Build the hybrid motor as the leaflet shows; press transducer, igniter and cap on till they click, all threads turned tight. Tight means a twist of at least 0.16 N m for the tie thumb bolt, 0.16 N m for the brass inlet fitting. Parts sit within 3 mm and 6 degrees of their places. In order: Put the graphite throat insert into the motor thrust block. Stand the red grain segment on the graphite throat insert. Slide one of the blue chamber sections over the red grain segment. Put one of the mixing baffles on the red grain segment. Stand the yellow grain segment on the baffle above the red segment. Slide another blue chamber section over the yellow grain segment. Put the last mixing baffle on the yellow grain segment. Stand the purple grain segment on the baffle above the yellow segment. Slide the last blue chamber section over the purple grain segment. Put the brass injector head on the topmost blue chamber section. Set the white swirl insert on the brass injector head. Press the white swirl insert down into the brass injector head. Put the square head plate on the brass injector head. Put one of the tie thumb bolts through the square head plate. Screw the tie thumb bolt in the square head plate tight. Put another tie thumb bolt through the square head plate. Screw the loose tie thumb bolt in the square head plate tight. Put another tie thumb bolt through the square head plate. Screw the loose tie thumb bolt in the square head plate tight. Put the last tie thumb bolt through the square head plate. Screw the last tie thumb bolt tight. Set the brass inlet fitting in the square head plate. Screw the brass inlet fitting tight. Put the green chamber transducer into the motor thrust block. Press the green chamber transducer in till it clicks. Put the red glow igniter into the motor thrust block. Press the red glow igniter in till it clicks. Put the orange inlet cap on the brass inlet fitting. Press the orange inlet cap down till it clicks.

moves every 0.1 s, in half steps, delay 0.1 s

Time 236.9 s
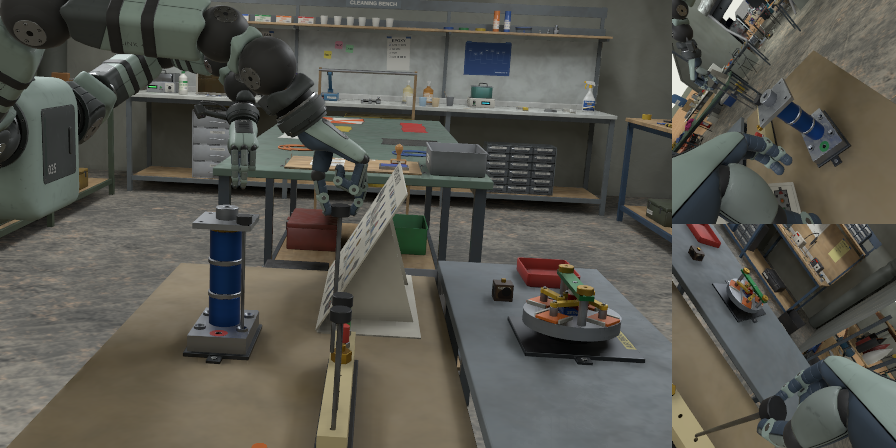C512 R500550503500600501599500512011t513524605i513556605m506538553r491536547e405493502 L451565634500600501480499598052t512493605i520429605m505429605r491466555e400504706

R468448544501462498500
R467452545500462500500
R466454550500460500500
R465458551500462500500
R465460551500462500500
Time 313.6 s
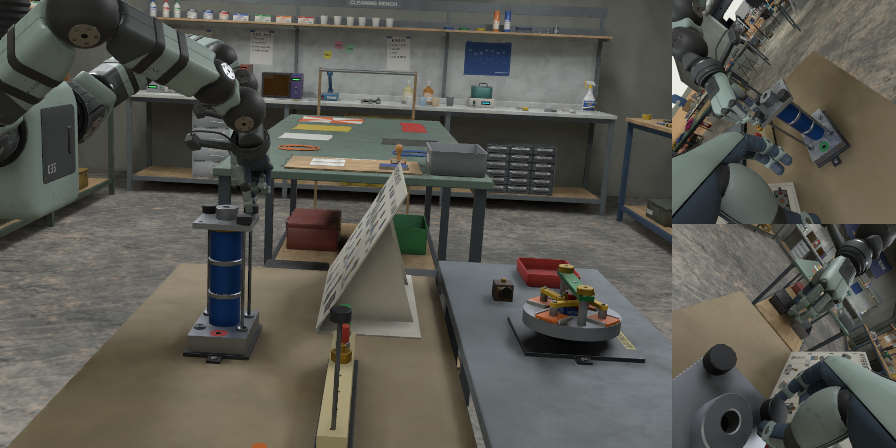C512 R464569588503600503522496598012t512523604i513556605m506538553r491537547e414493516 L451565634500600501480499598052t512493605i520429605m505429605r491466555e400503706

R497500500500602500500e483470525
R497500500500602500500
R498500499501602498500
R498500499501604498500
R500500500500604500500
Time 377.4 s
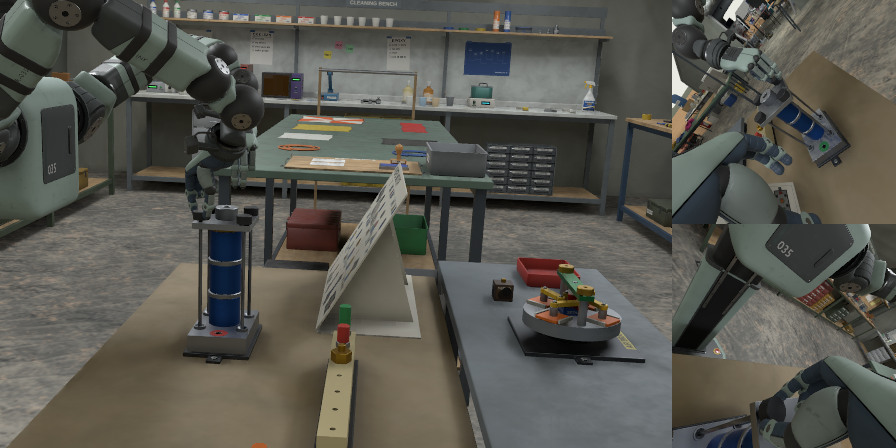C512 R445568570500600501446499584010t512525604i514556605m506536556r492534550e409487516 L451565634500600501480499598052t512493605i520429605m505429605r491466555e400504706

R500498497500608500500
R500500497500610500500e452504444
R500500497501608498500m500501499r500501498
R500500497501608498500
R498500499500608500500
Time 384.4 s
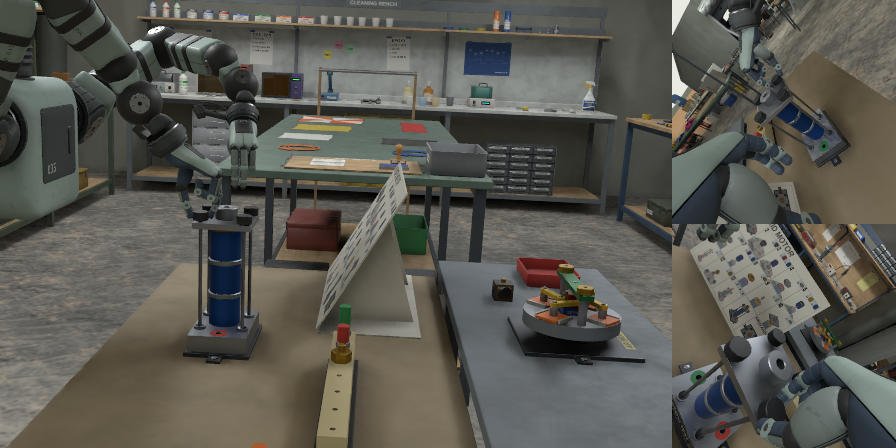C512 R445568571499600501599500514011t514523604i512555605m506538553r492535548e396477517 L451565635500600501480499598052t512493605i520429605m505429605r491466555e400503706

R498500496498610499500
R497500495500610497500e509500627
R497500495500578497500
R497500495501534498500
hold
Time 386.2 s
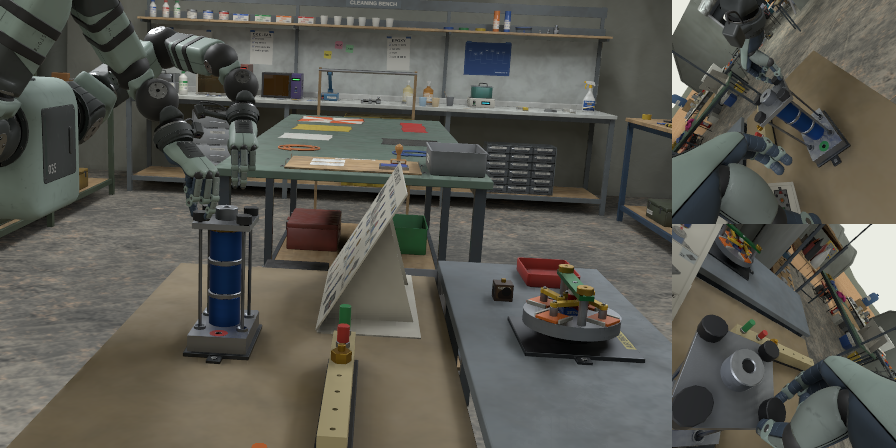C512 R445568571500600500577500436012t514523604i512556605m506537553r492536547e398473550 L451565634500600501480499598052t512493605i520429605m505429605r491466555e400503706

R498500496500412500500
R498500496502396501500t499499500i500501500
R498500496502394501500e507530347
R498500499500396500500t499497500i500503500
R498498499498398499500i500503500
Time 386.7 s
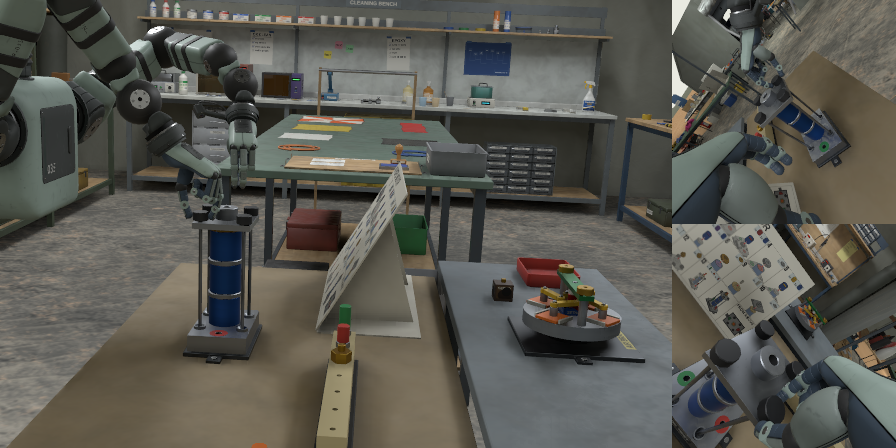C512 R445569570499600501599501511015t514520605i512558606m506537553r492536547e397475525 L451565634500600501480499598052t512493605i520429605m505429605r491466555e400503706

R498498499498398499500
R497498500500396500500m500499504r500499504
R498498499501392498500m500499506
R498498499501390498500m499499507r500499504e519548469
R500500500498390499500m499500505r500499505
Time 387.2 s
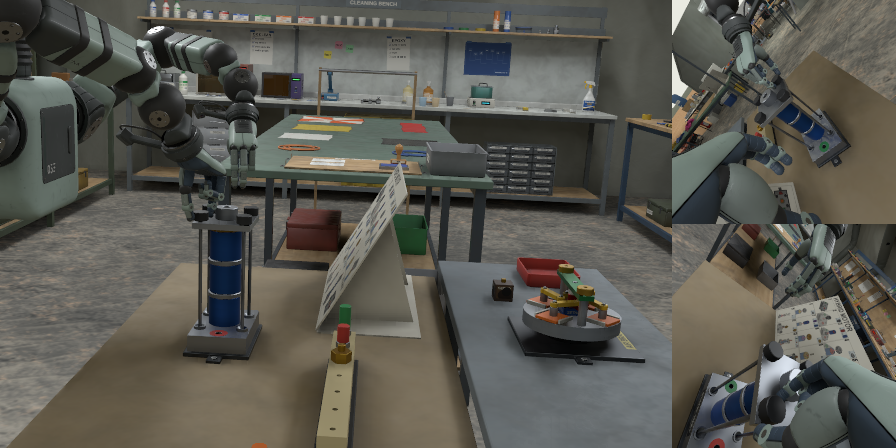C512 R445568570500600501549499587018t513518604i512561606m506536557r492535550e396492496 L451565634500600501480499598052t512493605i520429605m505429605r491466555e400503706

R499500502498390499500m500500502
R498498503500390500500m500500502r500499504
R496498502500390500500
R496500499500390500500
R496500499500390500500
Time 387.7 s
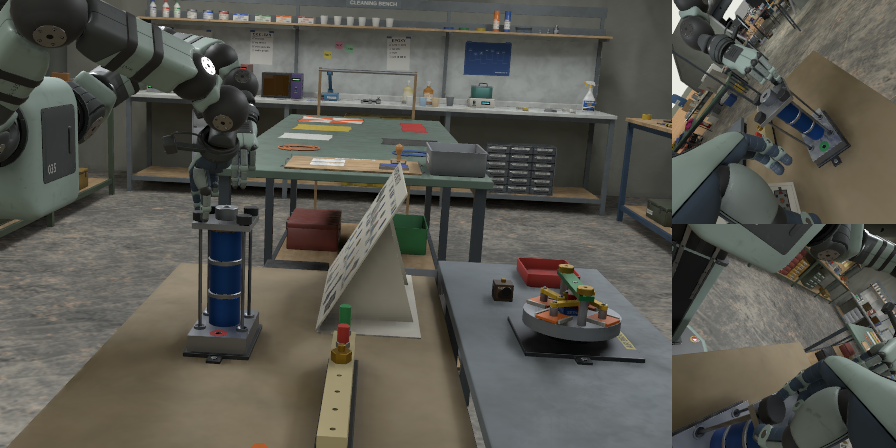C512 R445569570501600501453500588018t513518604i512561606m505536562r492534555e407493505 L451565634500600501480499598052t512493605i520429605m505429605r491466555e400503706

R496498502500390500500m500501501
R496498502498390499500
R494498501498390499500
R496498499500390500500
R497498498499418502500
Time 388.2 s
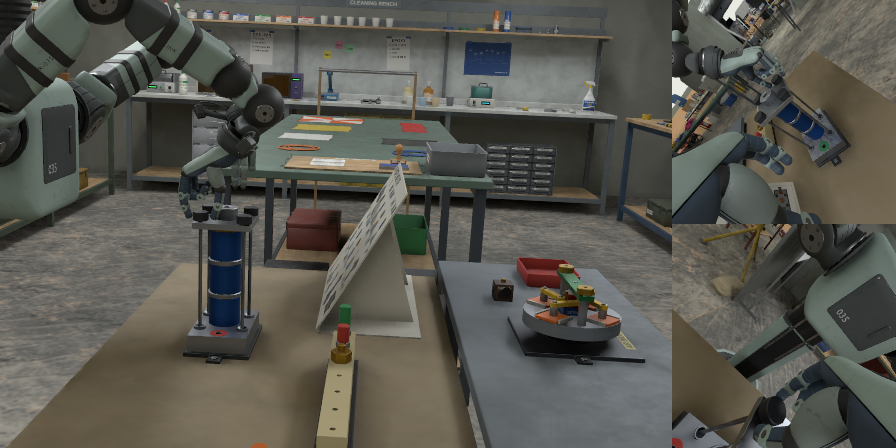C512 R445568571501600501400501507018t513518604i512561606m505537562r492534555e413484539 L451565634500600501480499598052t512493605i520429605m505429605r491466555e400503706

R497500498499462502500
hold
R499500494501500498500
R498500496
hold
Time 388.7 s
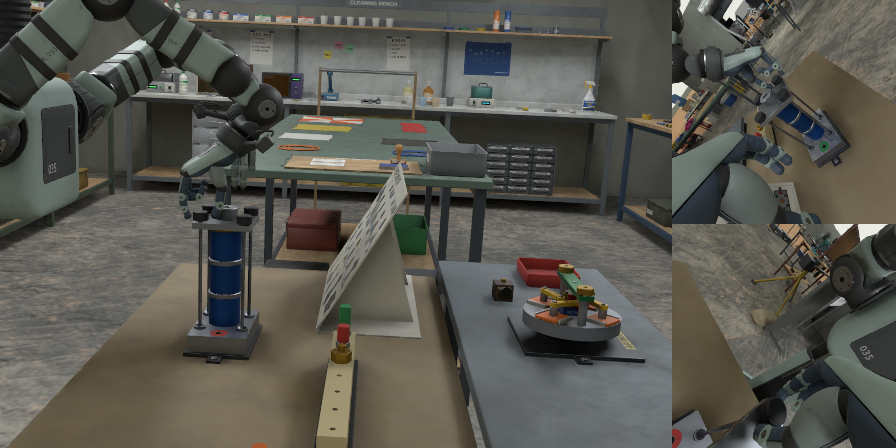C512 R445569570500600501402500480018t513518604i512561606m505537563r492534555e411483554 L451565634500600501480499598052t512493605i520429605m505429605r491466555e400503706

hold
hold
hold
R498500496
hold
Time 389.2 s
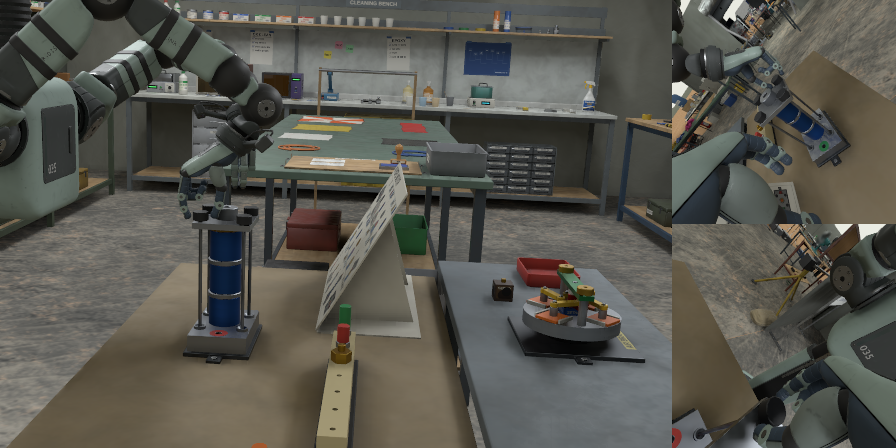C512 R445569571500600501402500480018t513518604i512561606m505537563r492534555e410483554 L451565634500600501480499598052t512493605i520429605m505429605r491466555e400503706

hold
Ri500498500
R498498499500502500500t499504500i500494500
R498498499500506500500t499505500i500493500
R498498499500508500500
R497500498500508500500t500504500i500498499
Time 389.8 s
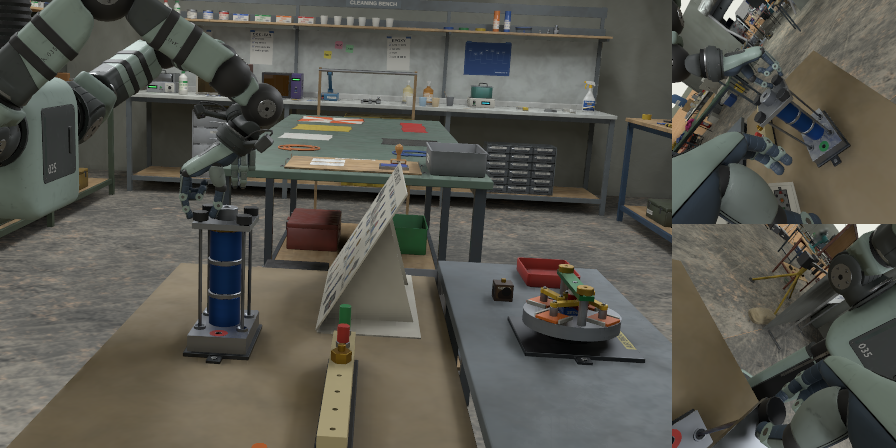C512 R445568571500600501402500483013t512521605i512557606m505537563r492534555e411483554 L451565634500600501480499598052t512493605i520429605m505429605r491466555e400503706

R498500499500506500500t501506498i502490497m500500499r500500499
R498500499500514500500t502513496i503483495m500500497r500500497
R498498499501548498500t503519493i504478492
R498498499501586498500t502518494m500500497
R498498496501604498500m500500497r500500498e509520369
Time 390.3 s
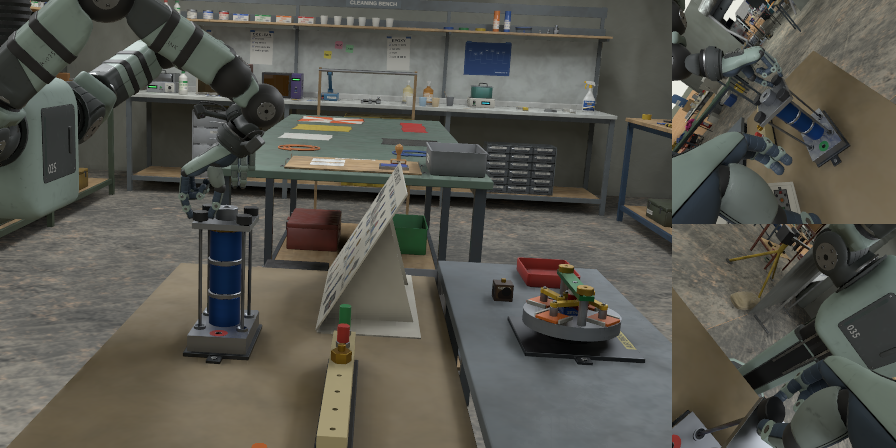C512 R445569571501600501400501509011t513523604i514555606m505537560r492534553e413484546 L451565635500600501480499598052t512493605i520429605m505429605r491466555e400503706

R498498496502608501500r500500498
R500498497502608501500t504517494m500500497r500500498
R500498497500610500500r500500498
R500498497501610498500
R498498496501610498500m500500498r500500498
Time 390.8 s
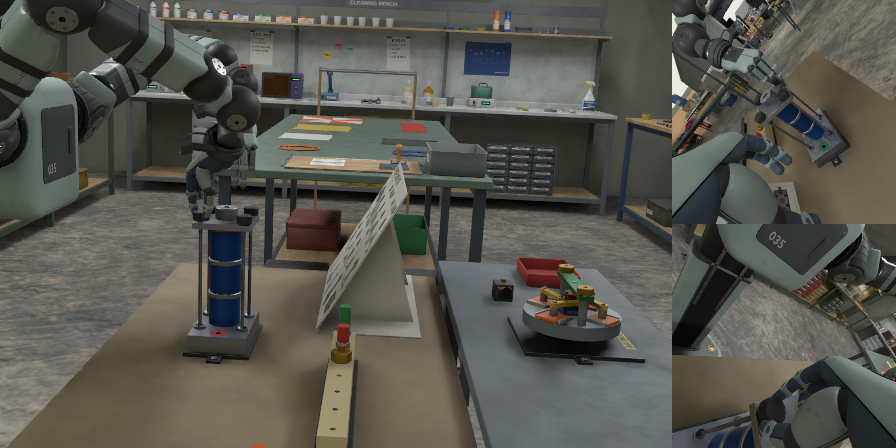C512 R445569571500600500453500588010t512523604i515555606m505537556r492534550e409489513 L451565634500600501480499598052t512493605i520429605m505429605r491466555e400504706

R497498498500608500500
R497498498500608500500e455502454
R497498498498608499500t505518494m500501498r500501499
R497498498498608499500
R497500498498608499500
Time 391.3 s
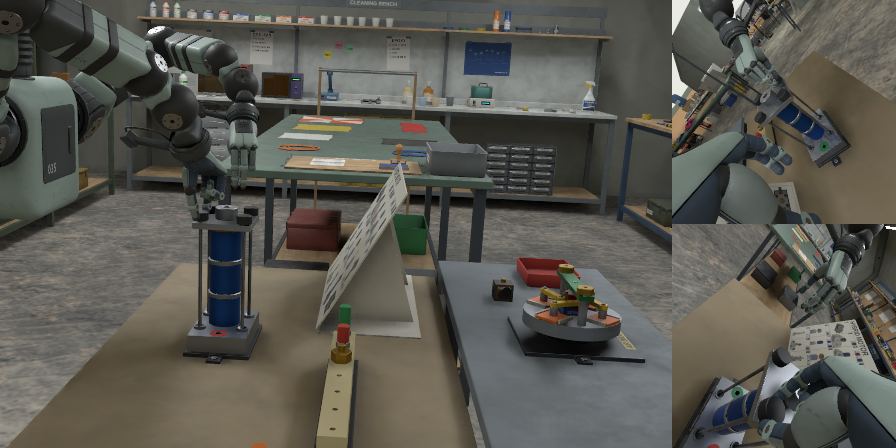C512 R445569571500600500548500588011t513523604i515555606m505538554r492535548e396489498 L451565634500600501480499598052t512493605i520429605m505429605r491466555e400503706

R497500498498604499500e502454562
R496498499498602499500r500501499
R496500499500600500500e514446621
R497500500498602499500e524462631
R497498500500606500500
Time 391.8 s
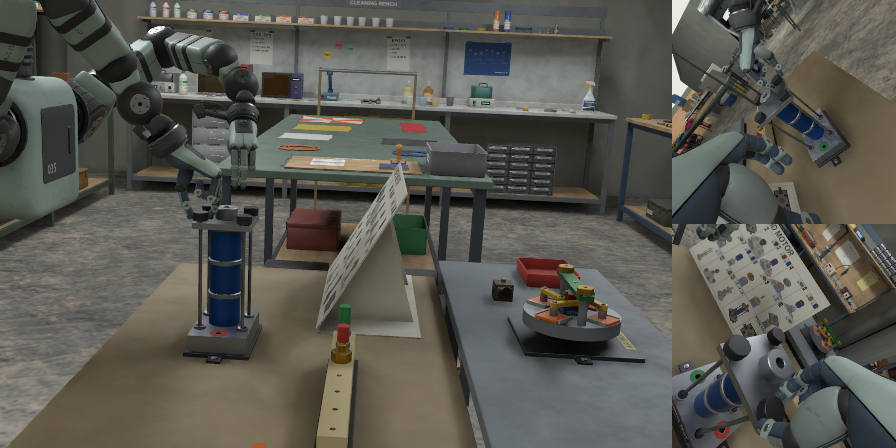C512 R445569570499600500599500514011t514523604i515555605m505538553r492536547e396476518 L451565634500600501480499598052t512493605i520429605m505429605r491466555e400503706

R497498500501608498500e513486638
R497498500501608498500
R497500500500580500500
R497498500500536500500
hold
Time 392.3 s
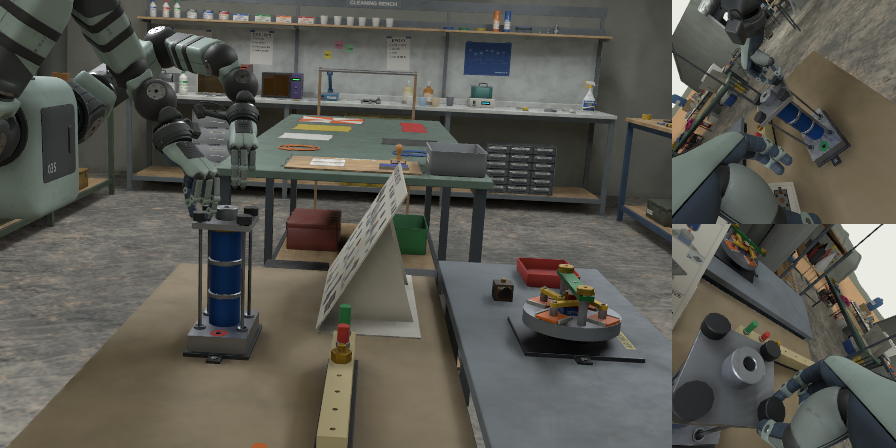C512 R445569571500600500577500436011t513523604i515555605m505538553r492536547e400474548 L451565635500600501480499598052t512493605i520429605m505429605r491466555e400503706

Rt505519494i501480493
Rt505517495i501481493
R498498499500498500500t502508498i500492498
R498500499500494500500t498500500i501500500
R498500499500462500500t498499500i501501500
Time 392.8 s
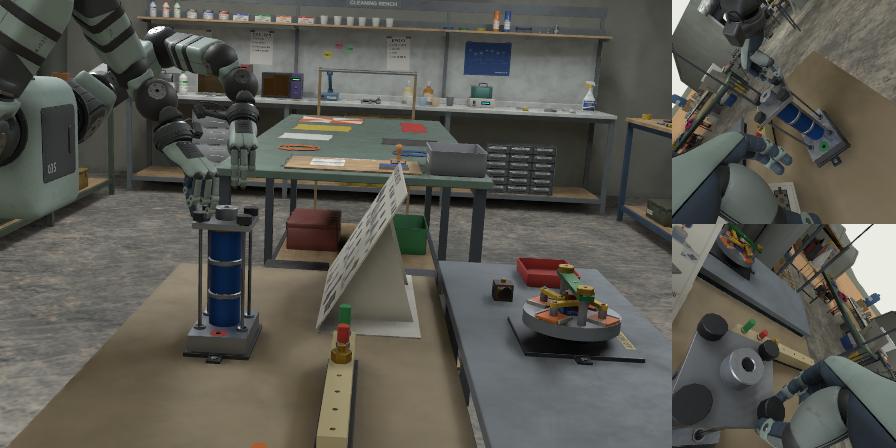C512 R445569570500600501577500436012t515522604i513555605m505538553r492536547e399474549 L451565634500600501480499598052t512493605i520429605m505429605r491466555e400503706

R498498499500422500500i501501500
R498498496500400500500t499499500i501500500e498506381
R497500495500394500500t499498500i501501500
R497500495500396500500t499497500i501503500
R498500499500400500500
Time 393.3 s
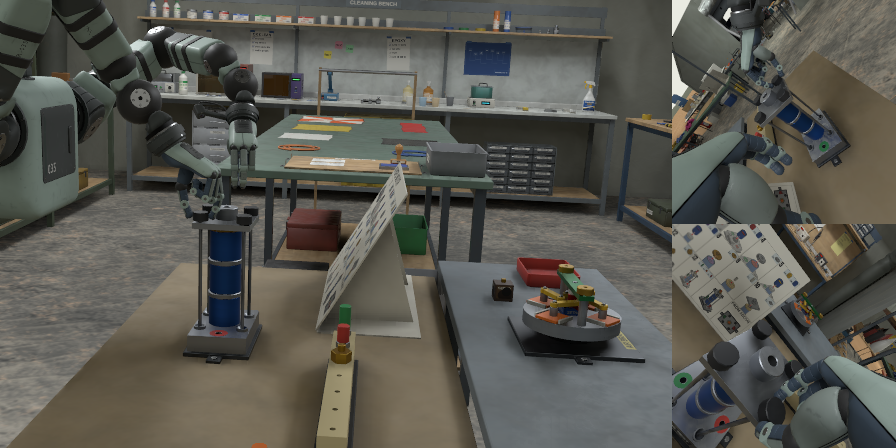C512 R445569571500600501600500506016t513520604i515558606m505538553r492536547e398475527 L451565634500600501480499598052t512493605i520429605m505429605r491466555e400503706

R498500499500402500500
R498498499498400499500i499501500m500499504r500499504
R498498499498396499500m500499506e502572423
R498498499498392499500i498500500m500499506r500498505
R500500500500390500500m500500505r500499504
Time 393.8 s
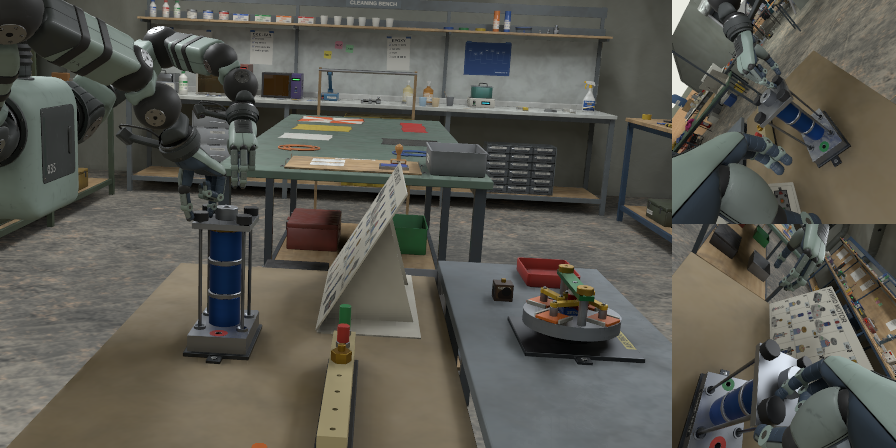C512 R445569570500600500556500583018t513518604i514560606m505537557r492535550e397492496 L451565634500600501480499598052t512493605i520429605m505429605r491466555e400503706

R499500502500388500500r500499504
R498500503500388500500m500500503
R496498502500390500500
R497498500500390500500r500500501
R496498499500390500500
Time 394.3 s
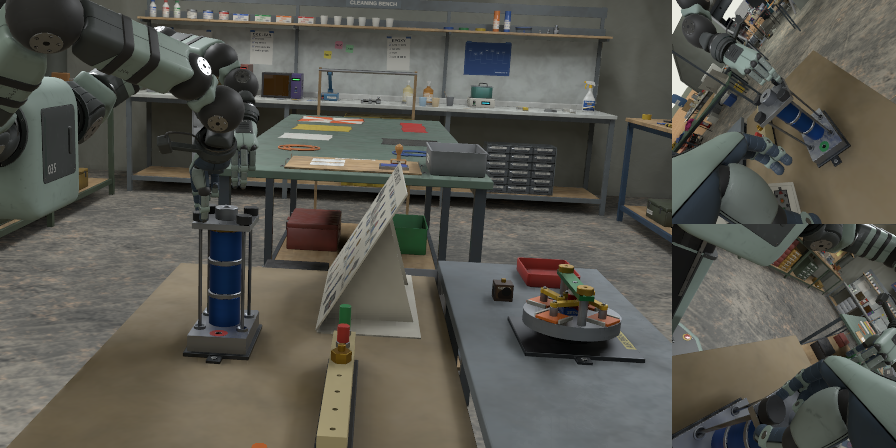C512 R445569570500600501460500592018t513518604i513560606m505537562r492534555e407495503 L451565634500600501480499598052t512493605i520429605m505429605r491466555e400503706

R494498501500390500500
R494498501500390500500
R496500502500390500500
R497500500500390500500
R497498498498404499500
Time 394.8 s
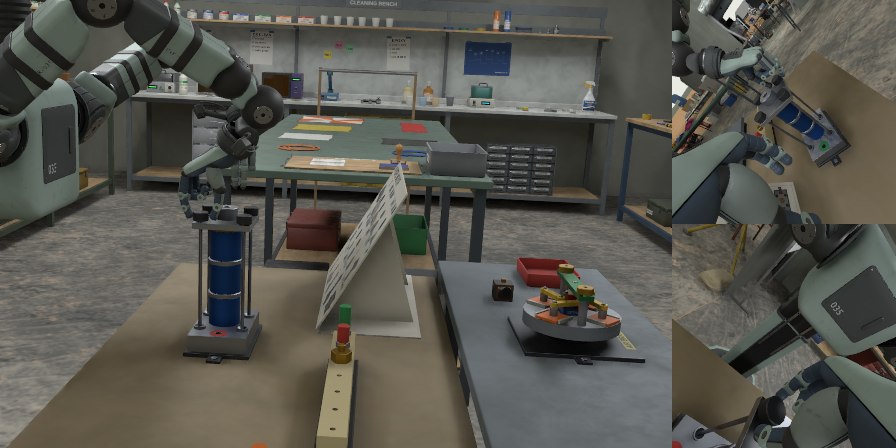C512 R445569571500600501401500514018t513518604i513560606m505537562r492534555e414486536 L451565634500600501480499598052t512493605i520429605m505429605r491466555e400503706

R495498496498444499500
hold
hold
hold
hold
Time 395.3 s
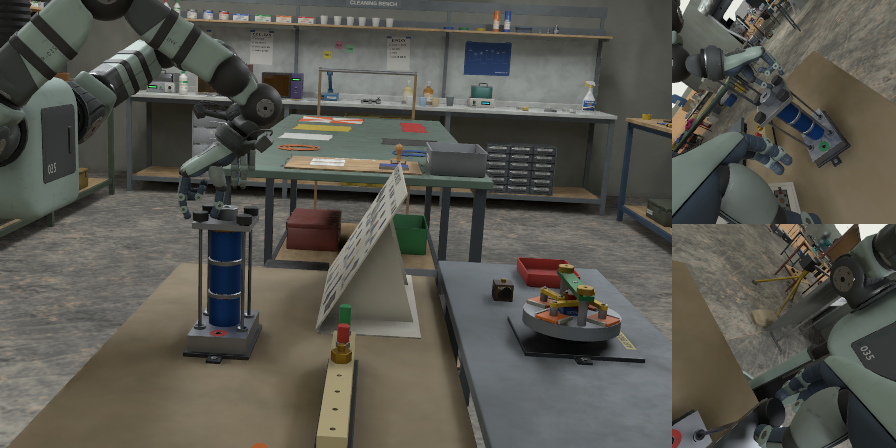C512 R445569570500600501402500480018t513518604i513560606m505537562r492534555e410483555 L451565634500600501480499598052t512493605i520429605m505429605r491466555e400503706

R498498503500500500500
hold
R496500502
hold
hold
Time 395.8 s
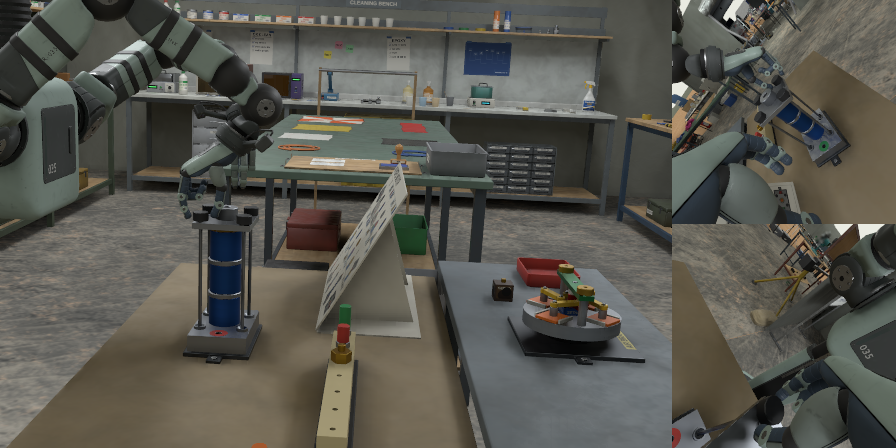C512 R445569571500600501402500480018t513518604i513560606m505537562r492534555e411483555 L451565634500600501480499598052t512493605i520429605m505429605r491466555e400503706

hold
R498498496500504500500i500498499
R499496494500506500500t500504500i500495499
R498496496501506498500i500495500
R497498498501508498500t500504500
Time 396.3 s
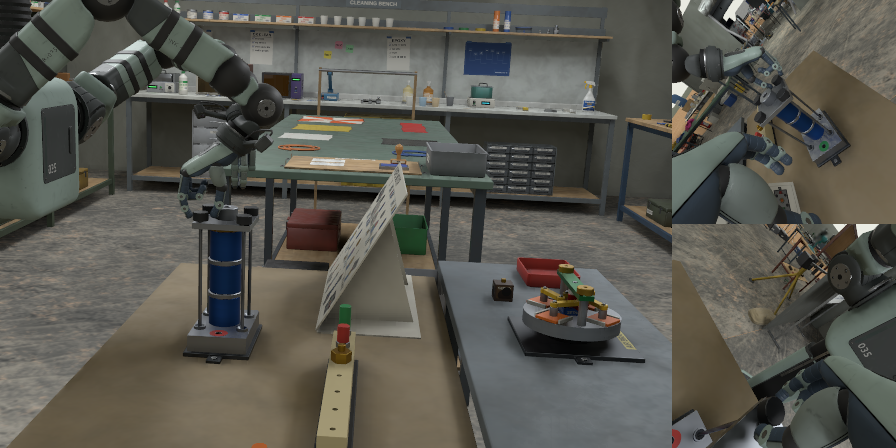C512 R445568571500600501402500482015t513519604i513558605m505537562r492534555e411483554 L451565634500600501480499598052t512493605i520429605m505429605r491466555e400503706

R498498499500508500500t500504500i500502500
R500500497500514500500t500503500i500496499
R500500497500548500500t501510498i501488497m500500498r500500498
R497500498502584501500t502516495i503480494m500500497e519514390
R497500495503604500500t502515495i503483494r500500497
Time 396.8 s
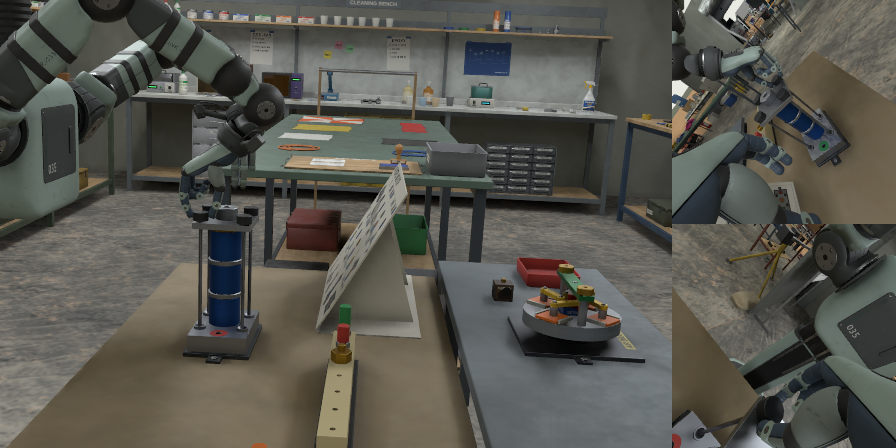C512 R445568571500600500400500509011t512523604i513556605m505537561r492534554e413484546 L451565635500600501480499598052t512493605i520429605m505429605r491466555e400503706

R498500496503608500500t502512496i502486495m500500497
R498498496500610500500t504514496i501484495r500500498
R498498496500610500500t505516495i501483494m500500497r500500498
R498498496500610500500t505517495i502482494r500500498
R498498496500608500500m500500497r500500498
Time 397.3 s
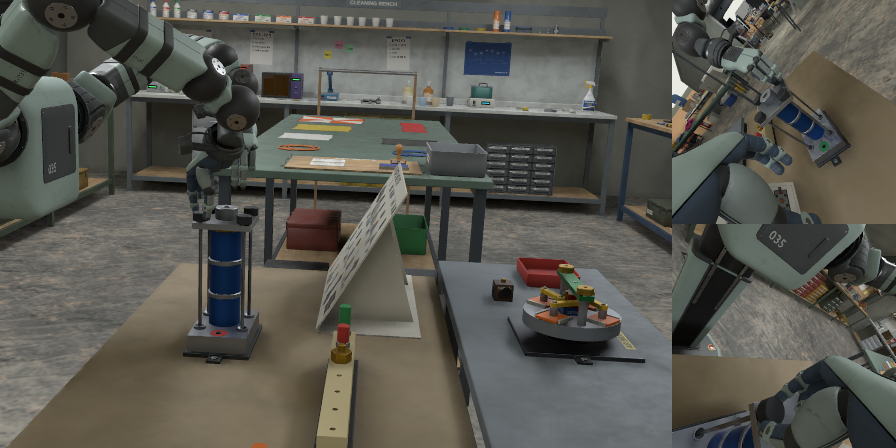C512 R445568571500600501453500588011t511523604i513556605m505537557r492534551e409488514 L451565634500600501480499598052t512493605i520429605m505429605r491466555e400503706

R497498498500608500500r500500498e449512432
R497500498501610498500
R497500498501610498500m500501498r500501498
R496498499500608500500
R496500499500606500500
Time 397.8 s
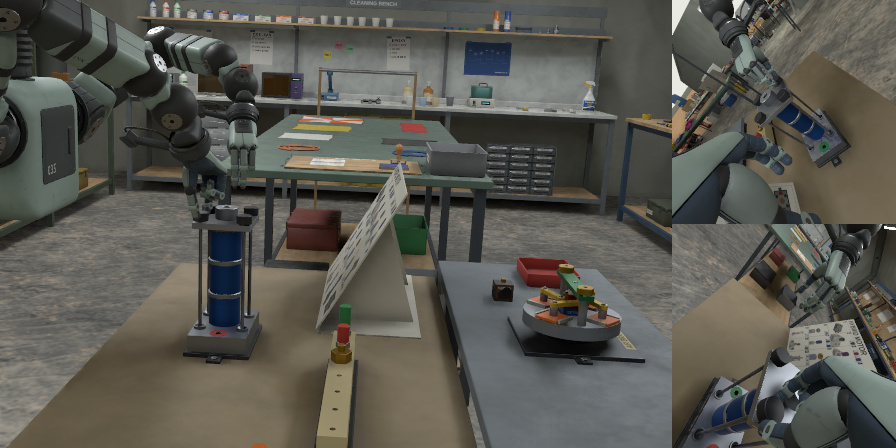C512 R445568571500600501548499588011t512524604i514556605m505537554r492534548e396489499 L451565634500600501480499598052t512493605i520429605m505429605r491466555e400504706

R496500499498604499500e502452565
R496500499498602499500t505517495r499501499e517454588
R497500500498600499500e522454614
R497500500498602499500
R497500500500606500500
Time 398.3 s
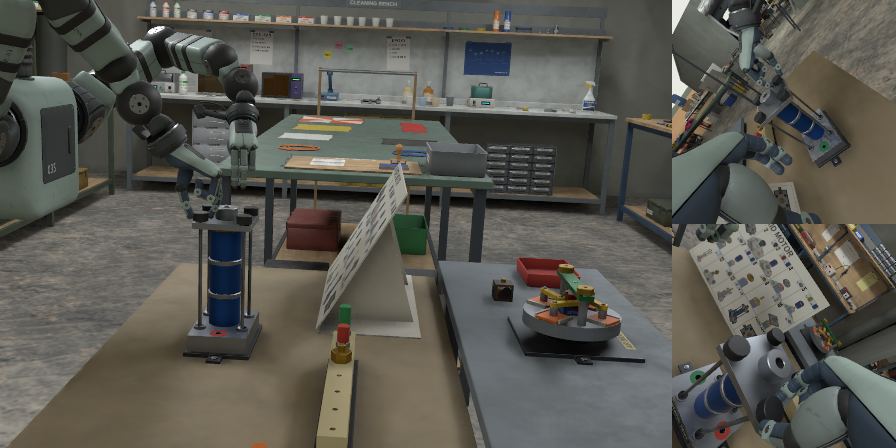C512 R445569570500600501599500514011t512523604i514555605m505538553r491536547e396477517 L451565634500600501480499598052t512493605i520429605m505429605r491466555e400503706

R497498500500608500500
R497500500498608499500e511502628
R497500500498578499500
R497500500498536499500
R498500499t506518494r500501500
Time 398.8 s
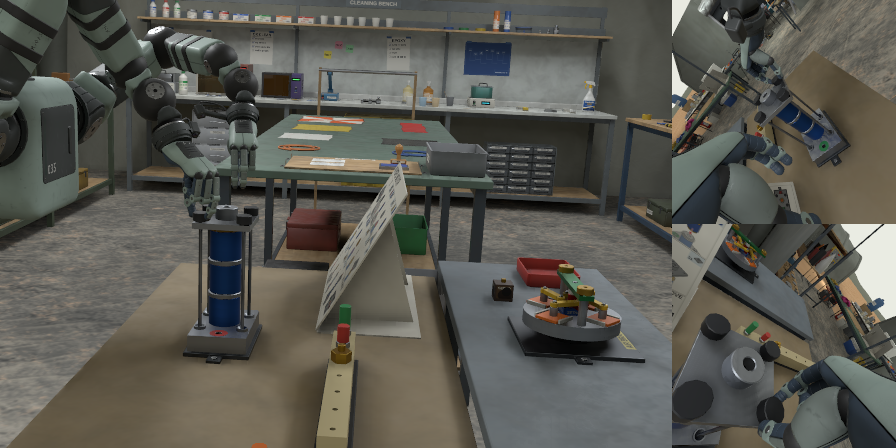C512 R444569571500600501577500437011t512523604i514555605m505538553r491536547e397473549 L451565635500600501480499598052t512493605i520429605m505429605r491466555e400503706

hold
R498500499499500502500t506516495i502484495
R500500500499498502500t502507498i500493498
R497500500500494500500t499500500i499500500r500499500
R497500500500462500500t499499500i500501500
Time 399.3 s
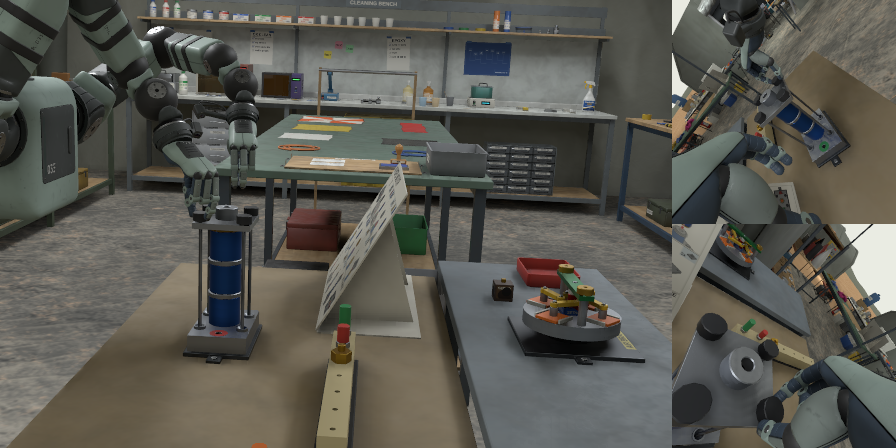C512 R444569570500600501577500436012t512522604i514556605m505538553r491537547e397473551 L451565634500600501480499598052t512493605i520429605m505429605r491466555e400503706

R498500499499422502500
R498500496500398500500t500499500i501500500
R497500495500394500500t500498500i500501500
R497500495500398500500t500497500i500502500
R498500499500402500500t500498500e508564348
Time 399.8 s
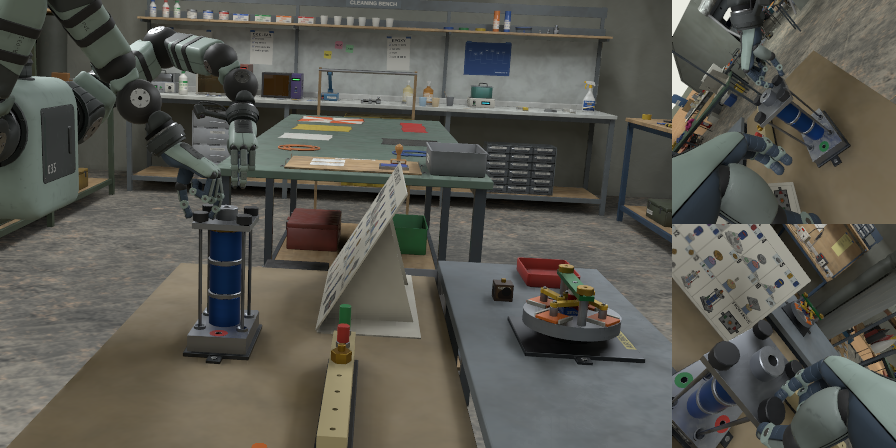C512 R444569571500600501600500506015t512520604i514559605m505538553r491536547e396473529 L451565634500600501480499598052t512493605i520429605m505429605r491466555e400503706

R498498499500402500500
R498498499498398499500t500499500m500499502r500500502
R498498499500394497500i499500500m500499505r500499504
R498498499501392498500t501499500m500499506r500499504
R500498500500390500500i499501500m500499506r500499505
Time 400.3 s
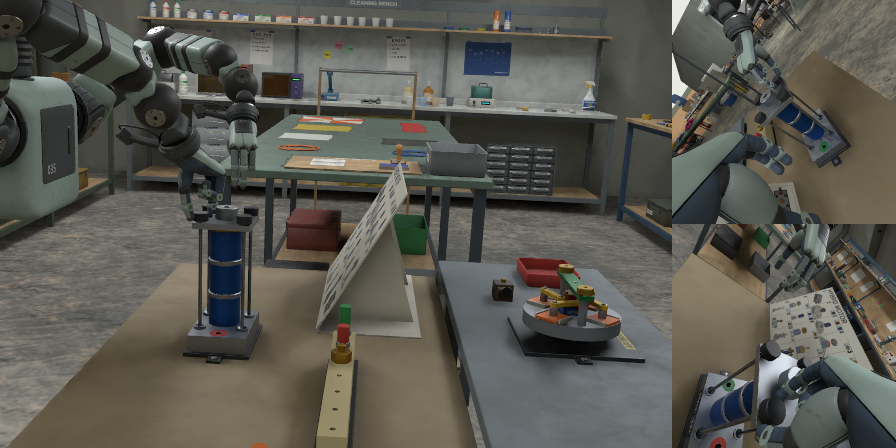C512 R444569570500600501556499583017t512519604i513560605m505537556r491535549e396490497 L451565634500600501480499598052t512493605i520429605m505429605r491466555e400504706

R499500502498390499500m500500504r501499504
R499500502498390499500
R497500500500390500500r500500502
R494498501500388500500m500500501
R494498501500390500500r500500501
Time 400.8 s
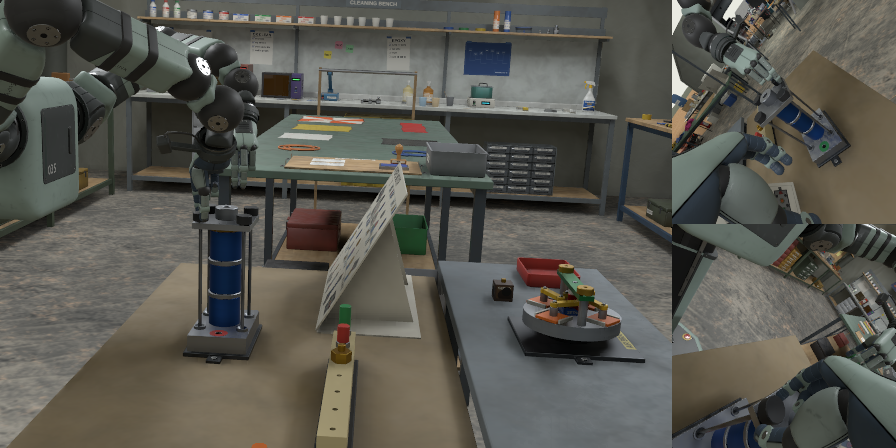C512 R445569570500600501469500595018t513518604i513561605m505536561r492534554e406493504 L451565634500600501480499598052t512493605i520429605m505429605r491466555e400503706

R496498502500390500500r500500501
R497500500500390500500
R496498499500390500500
R496498499500392500500
R496498499498404499500
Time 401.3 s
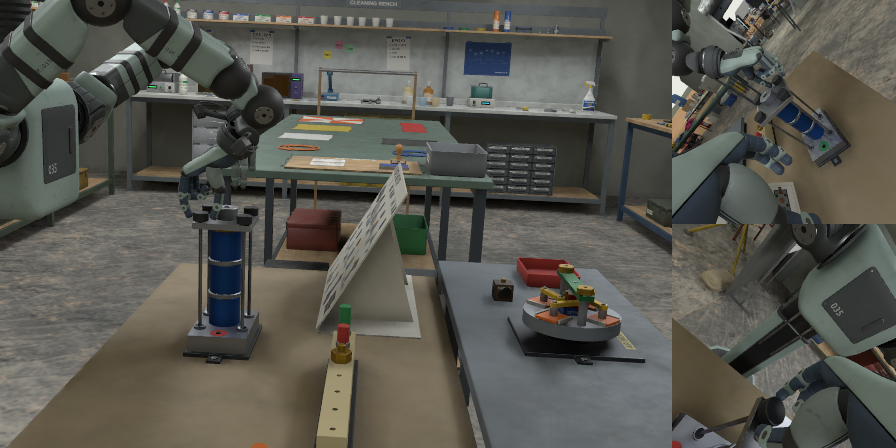C512 R445569571500600501403500524018t513518604i513561605m505536562r491534555e414485536 L451565634500600501480499598052t512493605i520429605m505429605r491466555e400503706

R496500499498444499500
R497500498500482500500
hold
hold
hold
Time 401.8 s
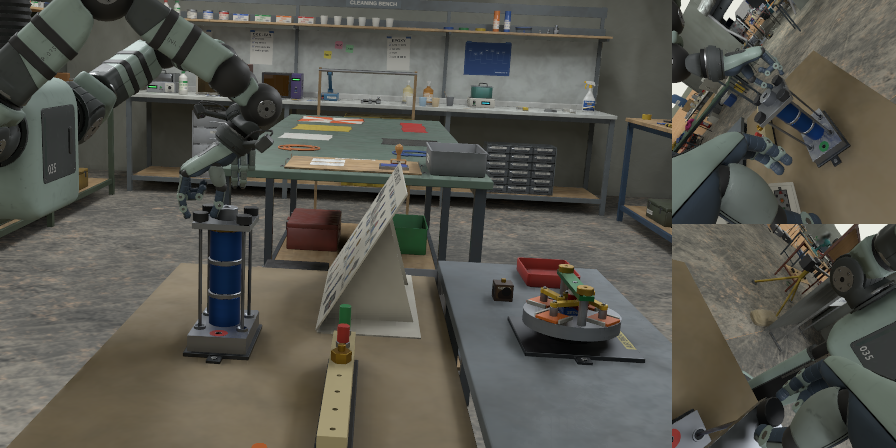C512 R445569571500600501402500480018t513518604i513561605m505536562r491534555e410483555 L451565634500600501480499598052t512493605i520429605m505429605r491466555e400503706

R496498502500504500500i500499500
R496498502500506500500t500503500i500496500
R497500498500506500500t500504500i500495500
R498500496500508500500i500495500
R498500496500508500500t500504500i500496500
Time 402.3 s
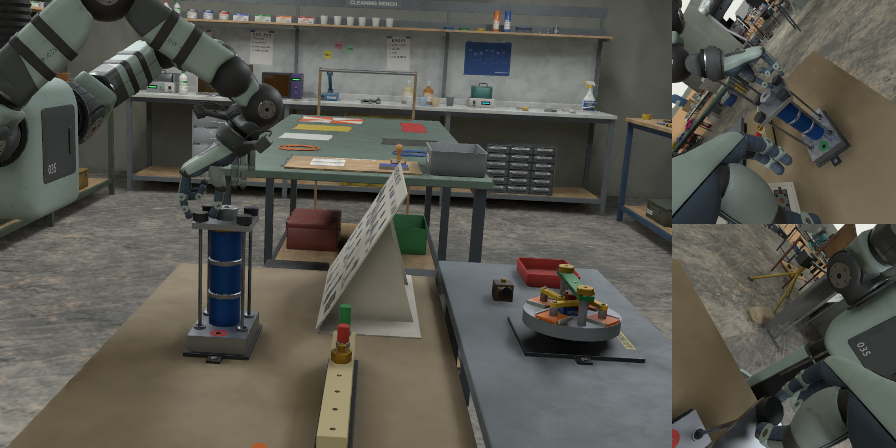C512 R445569571500600501401500483014t513521604i513557606m506536562r491534555e411483553 L451565634500600501480499598052t512493605i520429605m505429605r491466555e400503706

R498498499501514498500t500502500i500496499
R498500499501548498500t501510498i501489497m500500499r500500498
R498500499500586500500t502516495i503482493m500500497
R499500494500604500500i502484495r500500497e509518372
R498500493500608500500t502509498i501491498m500500497
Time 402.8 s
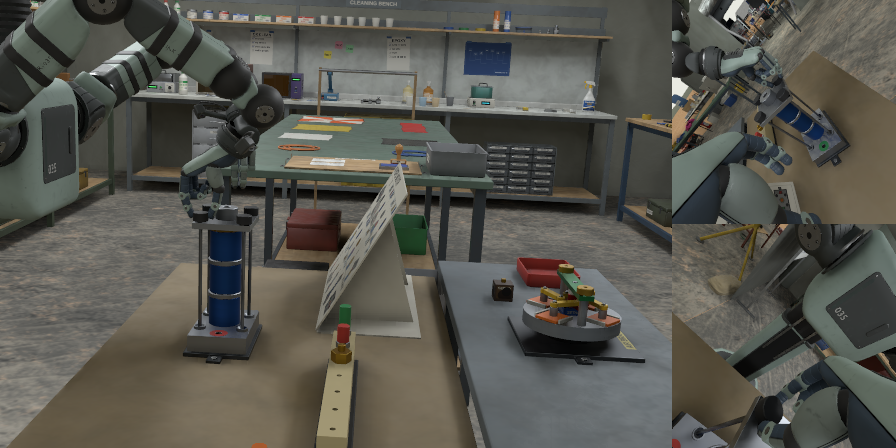C512 R445569571500600501404500528010t511523604i513555605m506536560r491534554e413485539 L451565635500600501480499598052t512493605i520429605m505429605r491466555e400503706

R497498495500610500500t504509498i501488497m500500497r500500498
R495498496503608500500t505511497i503486496r500500498
R497500498501608498500t505514496i503484494m500500497r500500498
R495500496500610500500t505516495i503483494r500500498
R495498496500608500500t505517495i502482494m500500497r500500498e449510432
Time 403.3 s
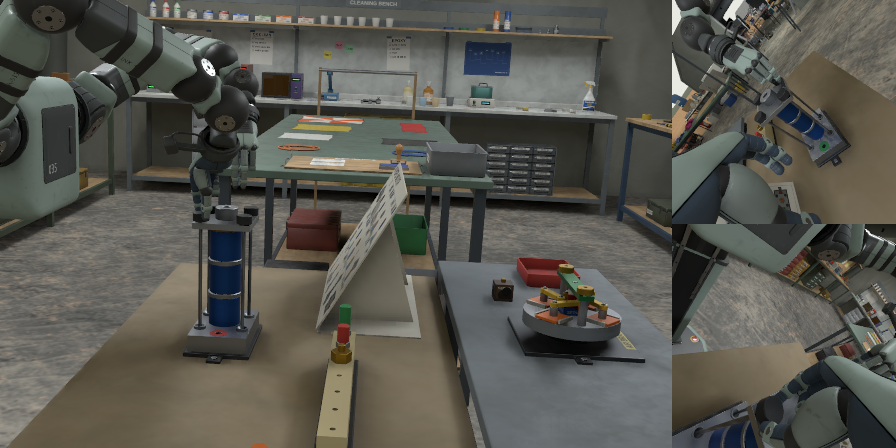C512 R445569571501600501471500596010t511523604i513555605m506536556r491534551e406489509 L451565634499600501480499598052t512493605i520429605m505429605r491466555e400503706

R494498498500608500500r500501498
R494500498500608500500m500501498r500501498
R493500499500608500500
R493500499500606500500
R494500501498604499500r500501499e499452566
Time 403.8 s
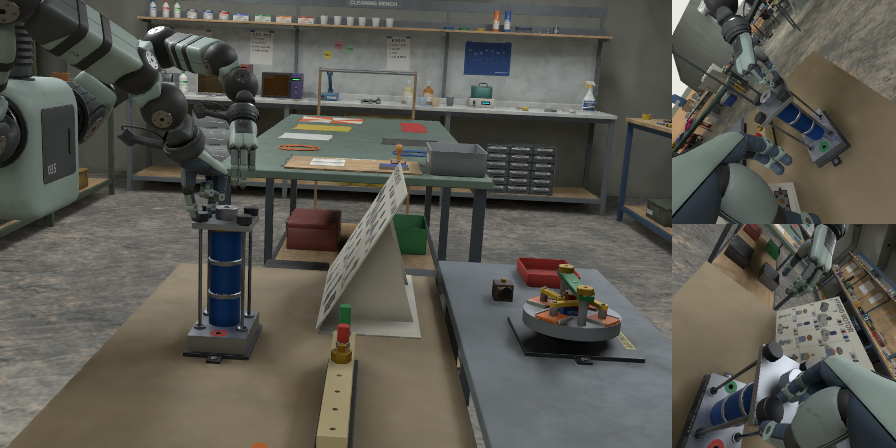C512 R445569570500600501564500577010t511523604i512555605m506537553r491535548e395487500 L451565634500600501480499598052t512493605i520429605m505429605r491466555e400504706

R494500501498600499500e512452591
R493500502498598499500e521456611
R495500503498602499500e522460637
R495500503500606500500
R495500503498608499500
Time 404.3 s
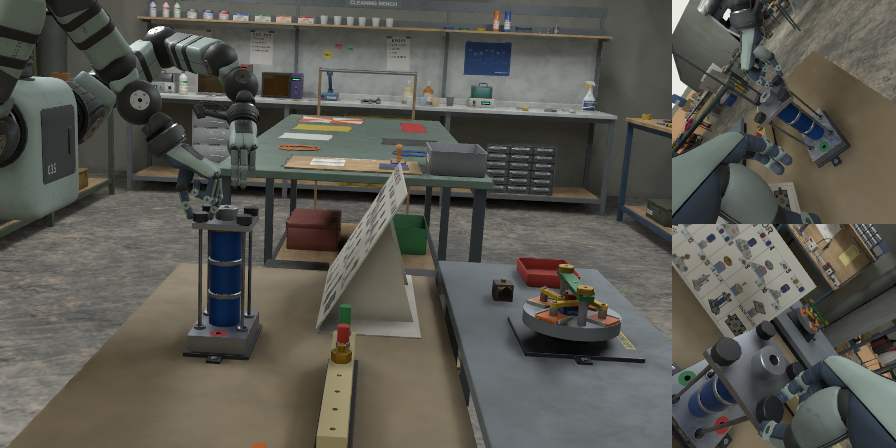C512 R445569570499600501600501495010t511523604i513555605m506537553r491536547e397475524 L451565634500600501480499598052t512493605i520429605m505429605r491466555e400504706

R496500505498608499500
R498500503498578499500
R498500503500536500500
R497500500500508500500t506517494
hold
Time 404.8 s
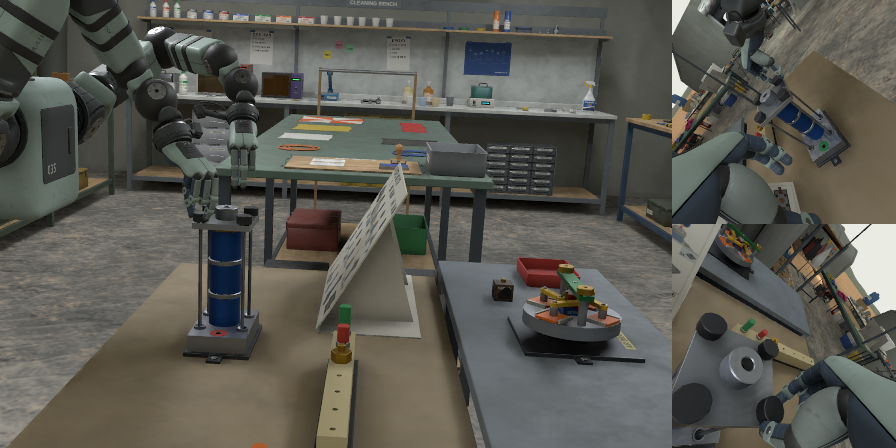C512 R444569570500600501576500435010t511523604i512555605m506537553r491536547e398473550 L451565634500600501480499598052t512493605i520429605m505429605r491466555e400504706

Rt506515495i503484494
R498500503499496502500t502507498i501493498
R499500502499492502500t499500500i500500501
R499500502500462500500t499499500i500501500e500496464
R497500500500422500500t499499500
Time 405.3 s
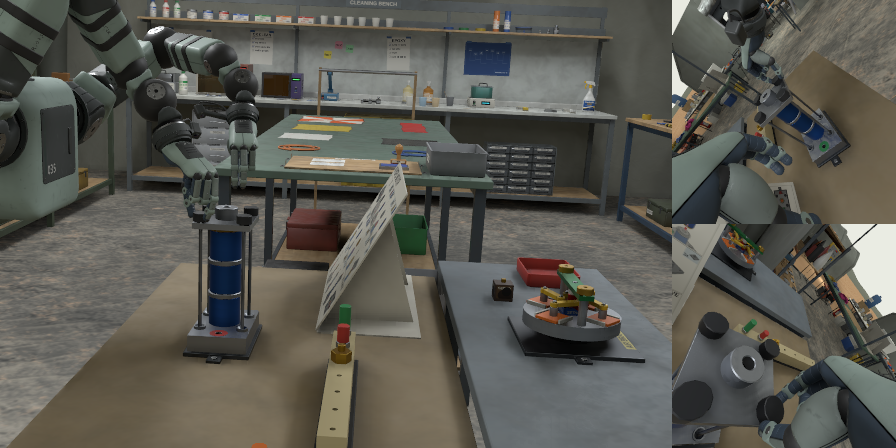C512 R444569571500600501579500439012t511522604i512557606m506537553r491536547e397473550 L451565634500600501480499598052t512493605i520429605m505429605r491466555e400504706

R497500498499398502500t500499500i500499499
R497498495500394500500t500498500i500500499
R497498498500396500500t500496500i501502500e506546344
R497500498498400499500t500497500i501502500
R498500499498402499500i501502500
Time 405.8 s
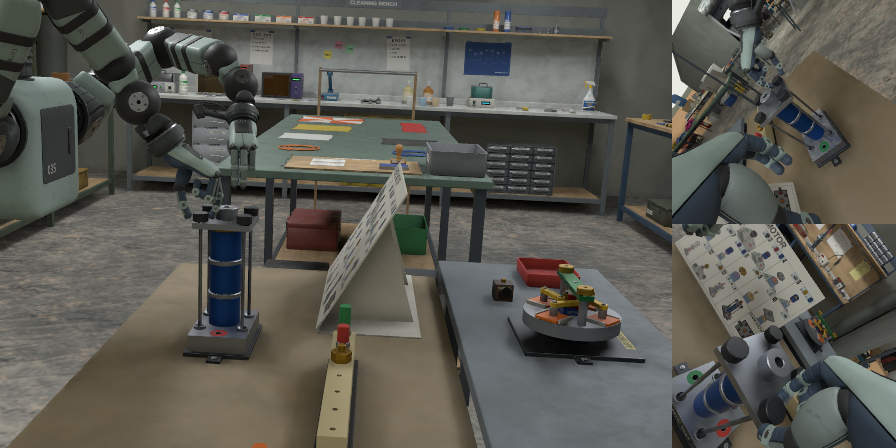C512 R444569571500600501597500524016t511520604i512560605m506537553r491536547e397477519 L451565634500600501480499598052t512493605i520429605m505429605r491466555e400504706

R498500499500400500500
R498498499500396500500m500500502r500499502
R498498499500392500500t501500500i499500500m500499505r500499504
R500500500498390499500m500500505r500498505
R499500502500388497500t502499501m500500505r500499505
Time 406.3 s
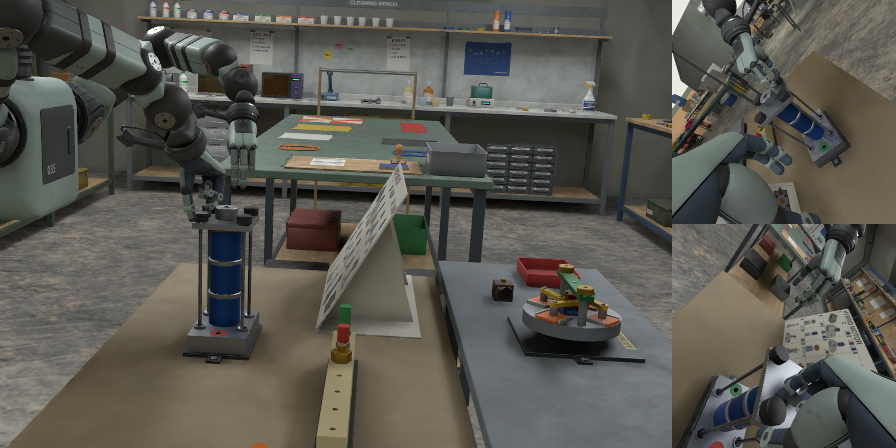C512 R444569570500600501538500592018t511519604i513561605m506537556r491535550e397493495 L451565634500600501480499598052t512493605i520429605m505429605r491466555e400504706

R497500500500388500500m500500505r500499504e550504543
R497498500500390500500r500500503
R497498500500390500500
R496498502500390500500r500500501
R494500501500390500500
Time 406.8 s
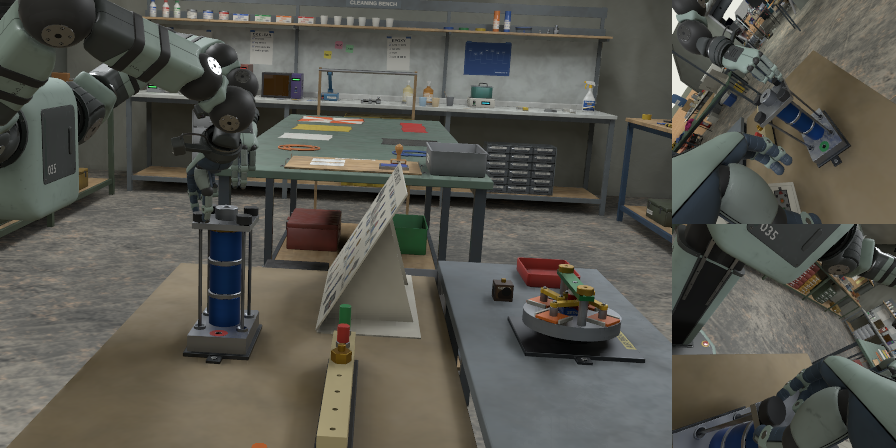C512 R445569570501600501442500582019t513518605i512561605m506536562r491534555e409493508 L451565634500600501480499598052t512493605i520429605m505429605r491466555e400504706

R494498501500390500500
R494498501500390500500
R497498500498390499500
R497500498498404499500
R497498498499444502500
